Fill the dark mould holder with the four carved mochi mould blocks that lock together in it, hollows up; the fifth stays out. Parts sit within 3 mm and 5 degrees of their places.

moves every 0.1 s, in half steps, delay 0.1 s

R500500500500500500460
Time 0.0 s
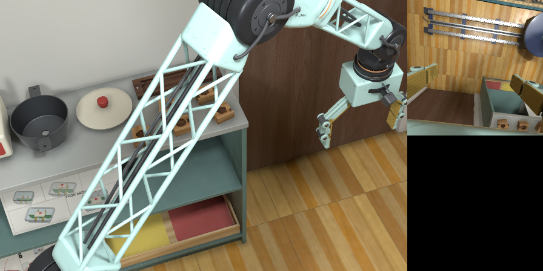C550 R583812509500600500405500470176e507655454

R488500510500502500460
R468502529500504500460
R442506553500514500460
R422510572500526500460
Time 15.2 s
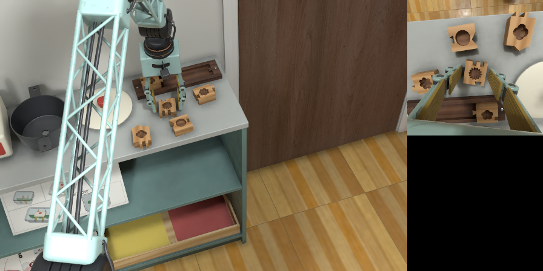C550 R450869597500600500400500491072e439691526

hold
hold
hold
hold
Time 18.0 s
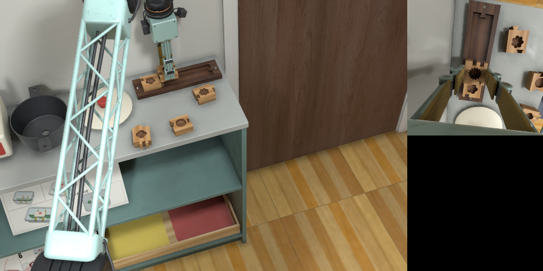C550 R449859629500600500530500405054e438705534

R500506500
R500512500
R501514498500502500500
R500518500
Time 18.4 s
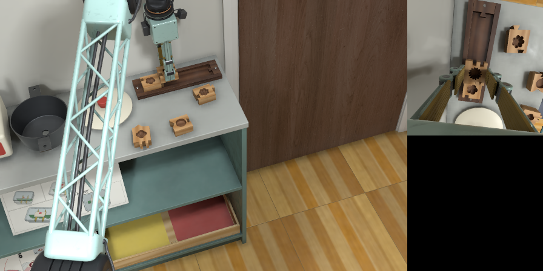C550 R449861629500600500529500404054e438707535

R500520500
R500522500
R500522500
R500518500
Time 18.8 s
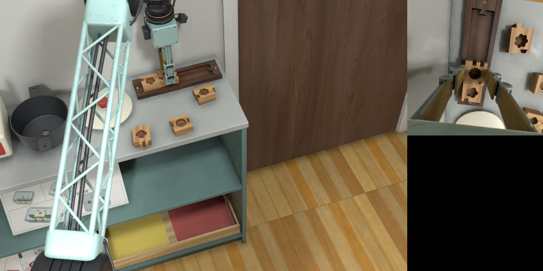C550 R449865629500600500529500404054e438709536

R500514500
hold
R500502500
hold
hold
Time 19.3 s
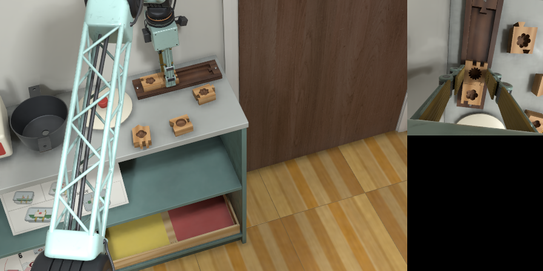C550 R449867629500600500529500404054e438710537

R500502500500500500518
hold
hold
hold
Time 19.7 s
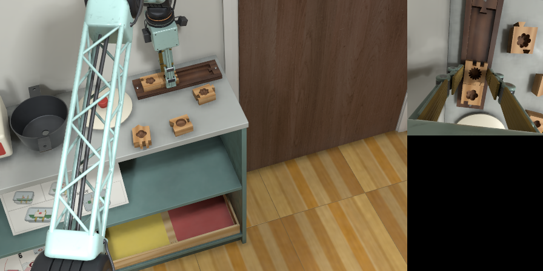C550 R449867629500600500529500404072e438710537

hold
hold
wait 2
R500474500
R498450493500502500500
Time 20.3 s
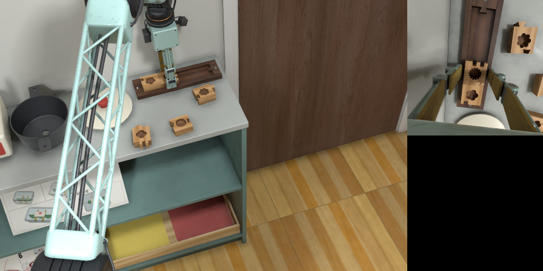C550 R449866629500600500529500404072e438709536

R489432466500518500500
R480438439500538500500
R473456418498560499500
R473474411498574499500
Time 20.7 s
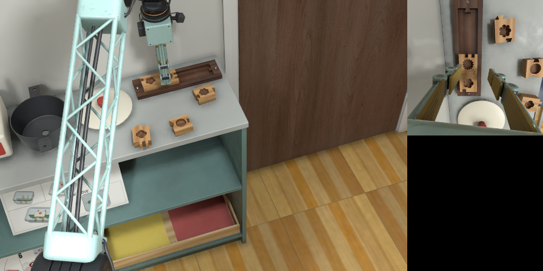C550 R447855621500600501511501401072e436698531

R472494409497582501500
R470498408497584503500
R470500408495584502500
R470500408495584502500
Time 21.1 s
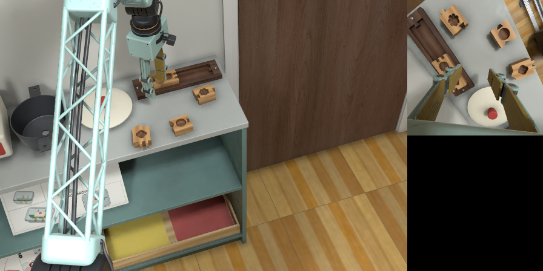C550 R440853600500600502448502415072e432680520

R472500409496584500500
R473500407495582502500
R472504409495580502500
R473512407495574502500
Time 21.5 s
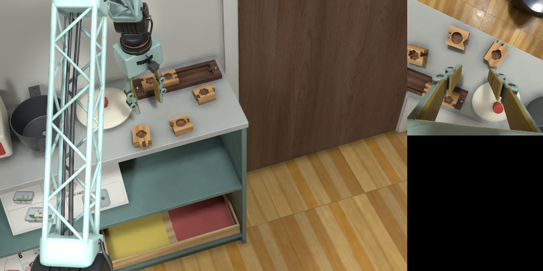C550 R435853581500600502409501458072e429671513

R472520415496558500500
R480530439496532500500
R489530466496512500500
R498522489
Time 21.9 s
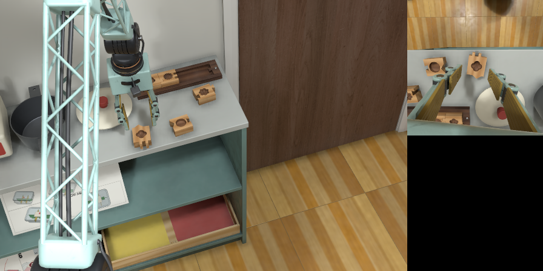C550 R430857569501600502401501485072e427669511

hold
R500498500
hold
R500508500
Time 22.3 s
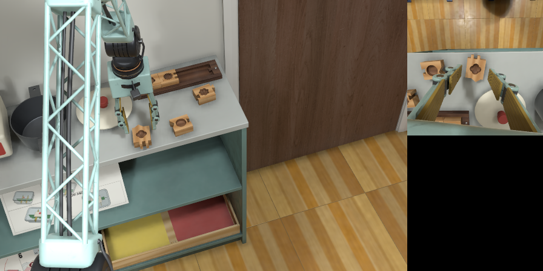C550 R430859568500600500401500485072e427670513

R500528500
R500546500
R498546499
R500534500
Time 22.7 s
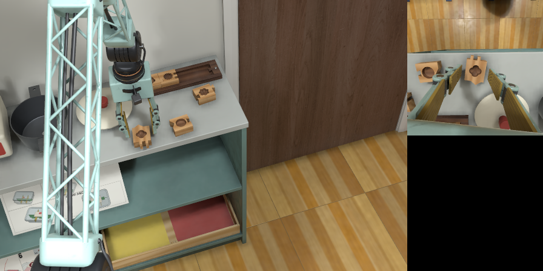C550 R430866568500600499401500485072e427675517

R501518498
R500508500
hold
hold
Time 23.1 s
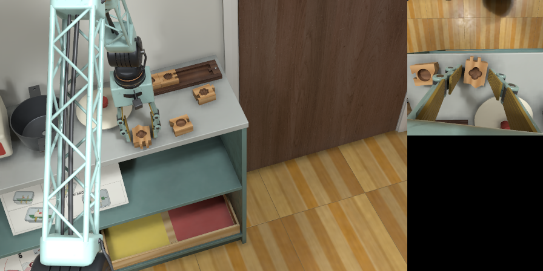C550 R430869568500600500401500485072e427677518

hold
R501500498500500500470
hold
hold
hold
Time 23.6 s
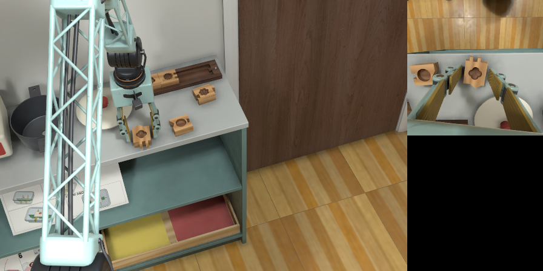C550 R430869568500600500401500485062e427677518

hold
hold
hold
hold
R500476500
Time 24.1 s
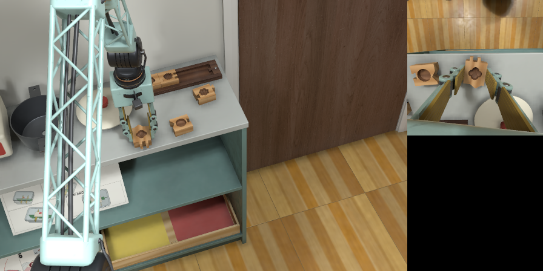C550 R430869568500600500401500485054e427677518

R502450505
R513430528500510500500
R530436558499526502500
R547456587497552501500
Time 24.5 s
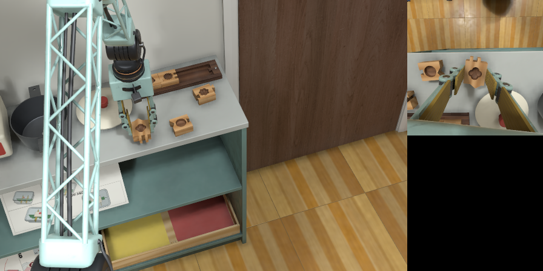C550 R431860570500600501401500487054e427672514

R556478608499572502500
R558498619500586500500
R561502618503588499500
R561502618505588498500
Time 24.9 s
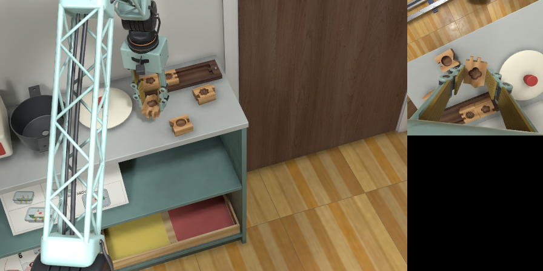C550 R441854589499600498406500533054e434678518

R563502619506588496500
R563504619506588496500
R559506618506582496500
R554510607505560498500
